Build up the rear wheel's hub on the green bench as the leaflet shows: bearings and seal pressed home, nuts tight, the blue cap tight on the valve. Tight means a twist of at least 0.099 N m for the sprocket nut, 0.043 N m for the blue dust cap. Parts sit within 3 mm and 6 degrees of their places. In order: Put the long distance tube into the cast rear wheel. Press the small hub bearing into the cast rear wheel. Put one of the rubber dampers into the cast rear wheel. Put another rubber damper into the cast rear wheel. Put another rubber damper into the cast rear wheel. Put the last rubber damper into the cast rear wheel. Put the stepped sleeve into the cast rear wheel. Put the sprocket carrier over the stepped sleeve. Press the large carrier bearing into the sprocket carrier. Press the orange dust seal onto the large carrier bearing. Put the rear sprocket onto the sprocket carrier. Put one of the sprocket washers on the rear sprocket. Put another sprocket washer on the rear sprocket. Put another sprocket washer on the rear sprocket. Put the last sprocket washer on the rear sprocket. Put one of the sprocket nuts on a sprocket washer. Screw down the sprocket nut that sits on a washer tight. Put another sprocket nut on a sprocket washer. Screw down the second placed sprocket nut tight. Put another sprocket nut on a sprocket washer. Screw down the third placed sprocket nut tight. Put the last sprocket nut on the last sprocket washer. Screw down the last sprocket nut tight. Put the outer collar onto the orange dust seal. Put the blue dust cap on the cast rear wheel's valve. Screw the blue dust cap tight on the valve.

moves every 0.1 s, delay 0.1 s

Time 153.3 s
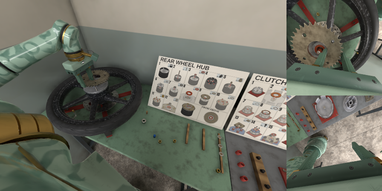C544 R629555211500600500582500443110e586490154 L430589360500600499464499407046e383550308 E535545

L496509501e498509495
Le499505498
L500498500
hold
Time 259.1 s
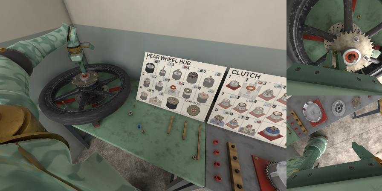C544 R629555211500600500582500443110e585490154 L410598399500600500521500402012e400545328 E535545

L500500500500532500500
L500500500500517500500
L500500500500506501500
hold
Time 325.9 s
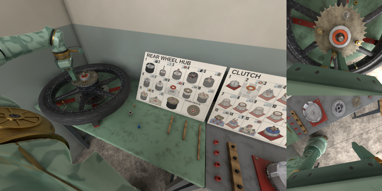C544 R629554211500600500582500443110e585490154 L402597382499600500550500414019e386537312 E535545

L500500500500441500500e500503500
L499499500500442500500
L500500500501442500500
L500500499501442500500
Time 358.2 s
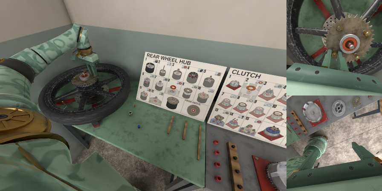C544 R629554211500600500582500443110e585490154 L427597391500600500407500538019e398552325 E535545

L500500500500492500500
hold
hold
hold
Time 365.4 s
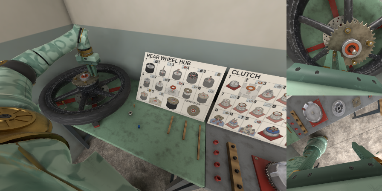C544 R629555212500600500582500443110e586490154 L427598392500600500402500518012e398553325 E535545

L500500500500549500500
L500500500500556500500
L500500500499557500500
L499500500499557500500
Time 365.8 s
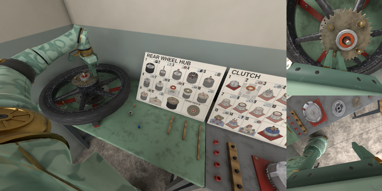C544 R629555212500600500582500443110e586490154 L427598392500600500435500576012e398552326 E535545

L499500500500557500500
L499500500500557500500
L499500500500557500500
L500500500500557500500
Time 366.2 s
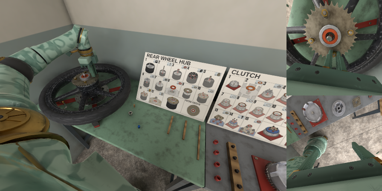C544 R629555212500600500582500443110e586490154 L427598392500600500517500599012e398551326 E535545

L500500500499557500500
L499500500499557500500
L499500501500557500500
L499500501500557500500
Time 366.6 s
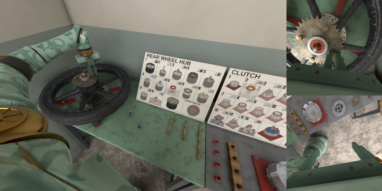C544 R629555212500600500582500443110e586490154 L427598392500600500587500550012e398550326 E535545

L500500501500556500500
L500500501500556500500
L500500501500557500500
L500500501500557500500
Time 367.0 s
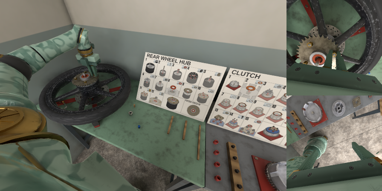C544 R629555212500600500582500443110e586490155 L427598392500600500594500467012e398549326 E535545

L500500500500557500500
L500500500500557500500
L500500500499557500500
L500500500499557500500
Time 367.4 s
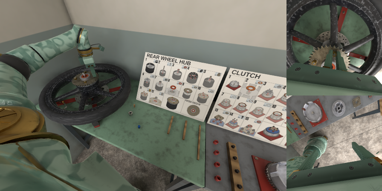C544 R629555212500600500582500443110e586490154 L427598392500600500535500406012e397548325 E535545

L500500500499557500500
L500500500500556500500
L500500500500553500500
L500500500499533500500
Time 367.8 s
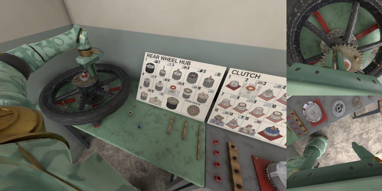C544 R629555212500600500582500443110e586490154 L427598392500600500452500413012e397548325 E535545

L500500500499512500500
L500500500500502500500
hold
hold
L500500500500500500510
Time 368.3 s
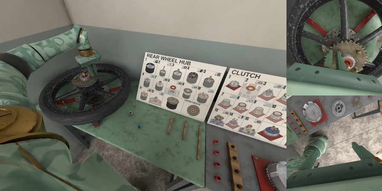C544 R629555212500600500582500443110e586490154 L427598392500600500435500424012e398548325 E535545

L500500500500500500507
hold
hold
L500499499500496500500
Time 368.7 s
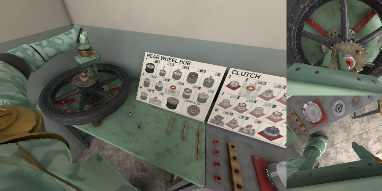C544 R629555212500600500582500443110e586490154 L427598392500600500435500424019e398548325 E535545

L500499499500475500500
L500500500501453500500
L500500500501443500500
L500499500500441500500
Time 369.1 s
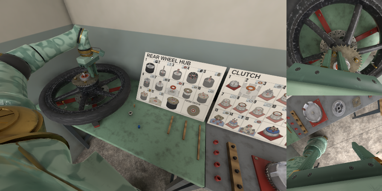C544 R629555212500600500582500443110e586490154 L427598392500600500478500402019e398548325 E535545

L500499500500442500500
L499500500501442500500
L499500499501441500500
L500499499501441500500
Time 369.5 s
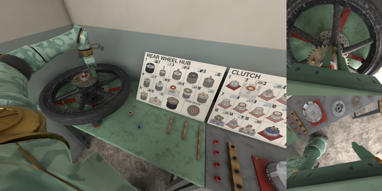C544 R629555212500600500582500443110e586490154 L427598392500600500563500422019e398549325 E535545

L500499500500442500500
L500500500500442500500
L500500500500441500500
L500500500501442501500
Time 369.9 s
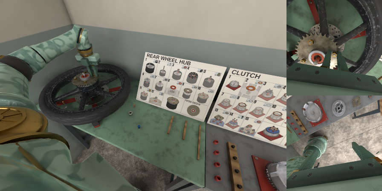C544 R629555212500600500582500443110e586490154 L427598392500600500600500500019e398550325 E535545

L500499500501441501500
L500499499500441500500
L500500499500442500500
L500500500500442500500e500499500
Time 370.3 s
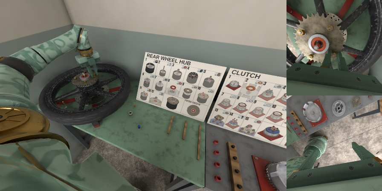C544 R629555212500600500582500443110e586490154 L427598392500600500562500578019e398551326 E535545

L500500500501442500500
L500499499501442500500
L500500499500441500500
L500500500500441500500
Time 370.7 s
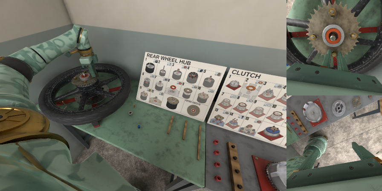C544 R629554211500600500582500443110e585490154 L427598392500600500478500598019e398551325 E535545

L500500500500441500500
L500500499500443500500
L500499499500450500500
L499499500501460500481
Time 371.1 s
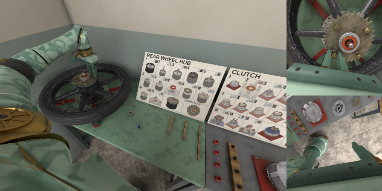C544 R629554211500600500582500443110e585490154 L427598391500600500411500546019e398552326 E535545

L499500500500476500500
L500500500500492500500
hold
hold
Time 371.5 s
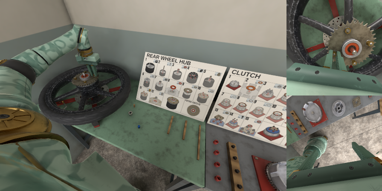C544 R629554211500600500582500443110e585490154 L427598392500600500402500518012e398553326 E535545

hold
L500500500500525500500
L500500500500549500500
L500500500500557500500
L500500500499558500500
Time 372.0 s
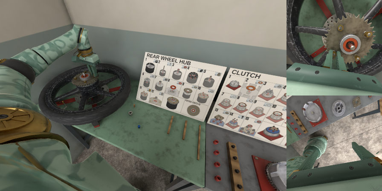C544 R629554211500600500582500443110e585490154 L427598392500600500415500552012e398552326 E535545

L499500500499558500500
L499500500500558500500
L499500500500557500500
L500500500500558500500
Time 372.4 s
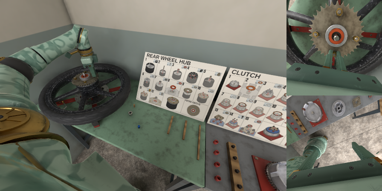C544 R629555211500600500582500443110e585490154 L427598392500600500487500599012e398551325 E535545

L500500500500558500500
L500500500499558500500
L499500500499558500500
L499500500500558500500
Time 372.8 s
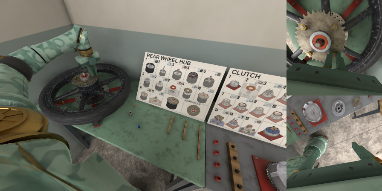C544 R629554211500600500582500443110e585490154 L427598391500600500569500573012e398550325 E535545

L499500500500558500500
L500500500499558500500
L500500500499558500500
L500500500500558500500
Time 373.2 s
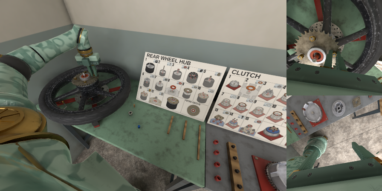C544 R629554211500600500582500443110e585490154 L427598391500600500600500493012e398549325 E535545

L500500500500559500500
L500500500499558500500
L500500500499558500500
L500500500499558500500
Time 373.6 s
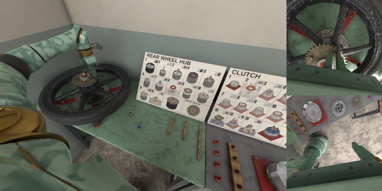C544 R629554211500600500582500443110e585490154 L427598391500600500557500418012e397548325 E535545

L500500500500558500500
L500500500500556500500
L500500500499545500500
L500500500499532500500
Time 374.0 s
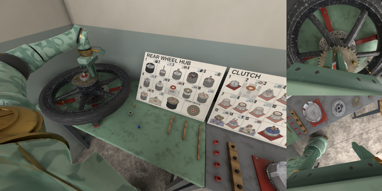C544 R629554211500600500582500443110e585490154 L427598392500600500474500403012e397548325 E535545

L500500500500517500500
L500500500500506500500
hold
hold
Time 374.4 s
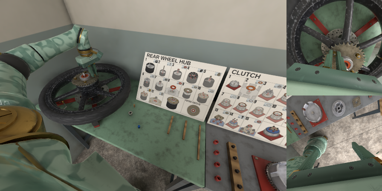C544 R629554211500600500582500443110e585490154 L427598392500600500447500415012e397548325 E535545

hold
L500500500500501500510
hold
hold
hold
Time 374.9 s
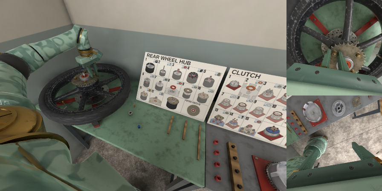C544 R629554211500600500582500443110e585490154 L427598392500600500447500415022e397548325 E535545

L500496499500499500500
L500489500500497500500
L499486500500496500500
L497487501500496500500
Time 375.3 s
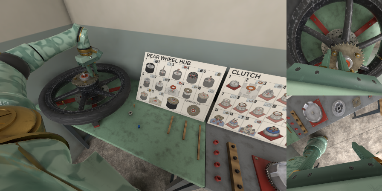C544 R629554211500600500582500443110e585490154 L427596392500600500448500414022e398547325 E535545

L490491504500495500500
L479496509500493500500
L471500512500492500500
L468501514500491500500
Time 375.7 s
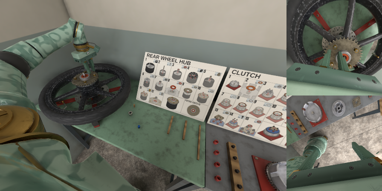C544 R629554211500600500582500443110e585490154 L422592394500600500456500410022e398546326 E535545

L472501512500492500500
L482500507500495501500
L490500504501497501500
hold
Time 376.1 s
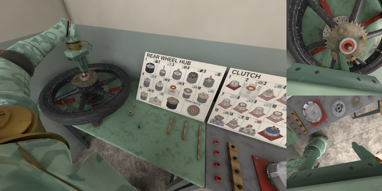C544 R629554211500600500582500443110e585490154 L411593399500600499466499406022e400546328 E535545

hold
hold
hold
hold
L500505500500502500500
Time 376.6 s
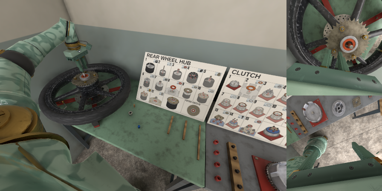C544 R629554211500600500582500443110e585490154 L410593399500600500467500406022e400547328 E535545

L500510500500504500500
L499511500500505500500
L500509500500504500500
L500505500
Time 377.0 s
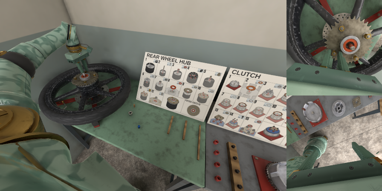C544 R629554211500600500582500443110e585490154 L410597399500600500462500408022e400547328 E535545

L500502500
hold
hold
L500499500500500500485
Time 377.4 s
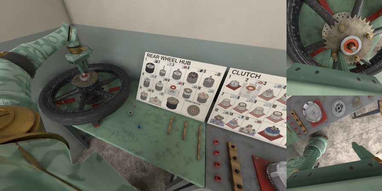C544 R629554211500600500582500443110e585490154 L410598399500600500461500408022e400548328 E535545

hold
hold
hold
L500499500500501500500
L500499500500506500500
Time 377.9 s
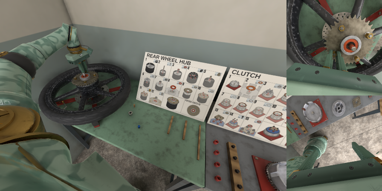C544 R629554211500600500582500443110e585490154 L410598400500600500460500408012e400548328 E535545

L500499500500511500500
L500499500500513500500
L500499500500513500500
L500499500500509500500
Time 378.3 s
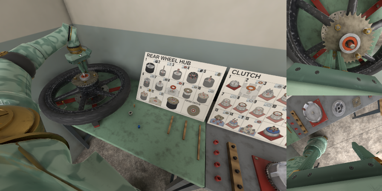C544 R629554211500600500582500443110e585490154 L410598400500600500447500415012e400548328 E535545

hold
hold
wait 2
L500499500500501500510
L500499500500501500508
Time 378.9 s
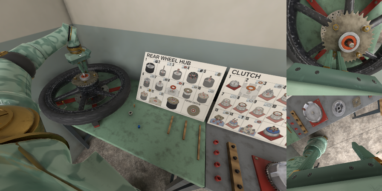C544 R629554211500600500582500443110e585490154 L410598400500600500443500418012e400548328 E535545

hold
L500500499
L500496499
L500490499
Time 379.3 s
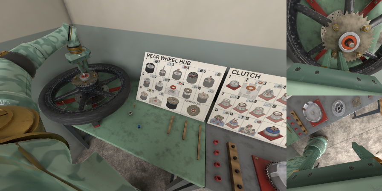C544 R629554211500600500582500443110e585490154 L410598400500600500442500418020e400548328 E535545

L505480496500499500518
L512469491500498500500
L524470482500498500500
L538481473500497500500
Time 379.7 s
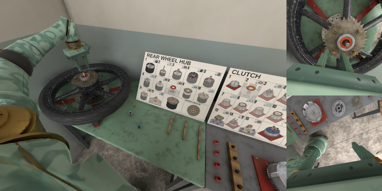C544 R629554211500600500582500443110e585490154 L412589398500600500443500418038e399545327 E535545

L547496467499497499500
L549508464499497499500
L549515463
L550518463499498499500
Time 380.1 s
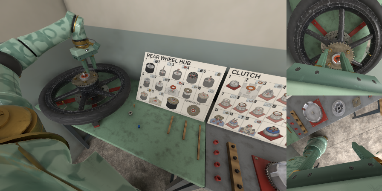C544 R629554211500600500582500443110e585490154 L431586384499600501447500415038e394545323 E535545

L550518464499497499500
L550518464499497499500
L550519463499497499500
L549519463499498499500e517508514
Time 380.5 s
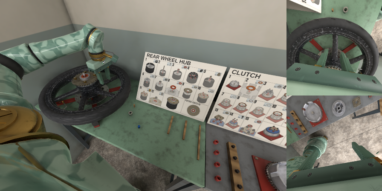C544 R629554211500600500582500443110e585490154 L452594368499600501450500413038e396547324 E535545

L549521464499498499500
L548524465499497499500
L540532470499497499500
L528541478500498499500
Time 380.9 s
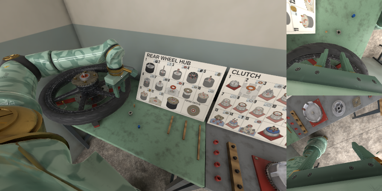C544 R629554211500600500582500443110e585490154 L473603353499600500454500411038e404552330 E535545

L516544486500498499500
L508538492500498499500
L504529496
L501518498
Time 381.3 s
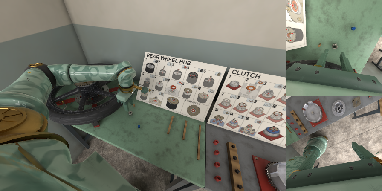C544 R629554211500600500582500443110e585490154 L481621346500600500457500410038e411561333 E535545

L500510499
hold
hold
hold
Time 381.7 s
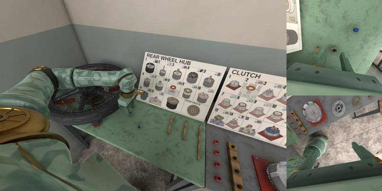C544 R629554211500600500582500443110e585490154 L482626346500600500457500410038e411563332 E535545

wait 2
L500503499
L499508499
L499512500
L499514500
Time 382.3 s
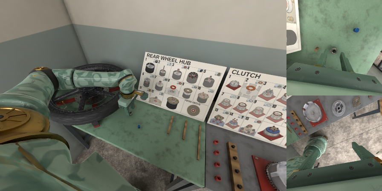C544 R629554211500600500582500443110e585490154 L482628346500600500457500410038e411563332 E535545

L499512499
L499507499500500500492
L499503500
L500501500
